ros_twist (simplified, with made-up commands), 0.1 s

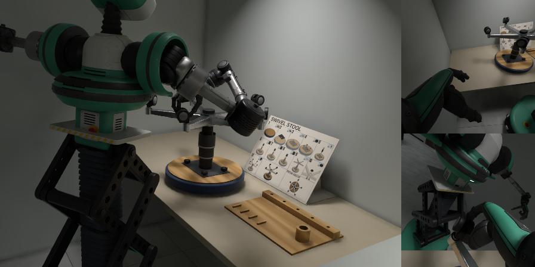R 276 -147 375, -27 16 -95, -60 74 30, 35, tips 20 24 124, 23 67 124, 7 80 126, -10 43 56, -22 41 51. L 372 521 375, -15 -46 -88, -95 30 1, 93, tips 15 7 124, 24 -101 125, 6 -101 125, -10 -40 66, -21 -39 59. Base. Camera -1068 -913 761, 85 44 -29, 47 -88 5

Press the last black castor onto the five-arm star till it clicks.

right_twist: {linear: {x: 0.000, y: 0.000, z: 0.000}, angular: {x: 0.00, y: 0.00, z: 0.00}}
right_gripper: {position: 0.020}
right_thumb: {thumb_x: 0.000, thumb_y: 0.000, thumb_z: 0.000}
right_index: {index_x: 0.000, index_y: 0.000, index_z: 0.000}
right_middle: {middle_x: 0.000, middle_y: 0.000, middle_z: 0.000}
right_ring: {ring_x: 0.000, ring_y: 0.000, ring_z: 0.000}
right_little: {little_x: 0.000, little_y: 0.000, little_z: 0.000}
left_twist: {linear: {x: 0.000, y: 0.000, z: 0.000}, angular: {x: 0.00, y: 0.00, z: 0.00}}
left_gripper: {position: 0.093}
left_thumb: {thumb_x: 0.000, thumb_y: 0.000, thumb_z: 0.000}
left_index: {index_x: 0.000, index_y: 0.000, index_z: 0.000}
left_middle: {middle_x: 0.000, middle_y: 0.000, middle_z: 0.000}
left_ring: {ring_x: 0.000, ring_y: 0.000, ring_z: 0.000}
left_little: {little_x: 0.000, little_y: 0.000, little_z: 0.000}
cmd_vel: {linear: {x: 0.000, y: 0.000}, angular: {z: 0.00}}
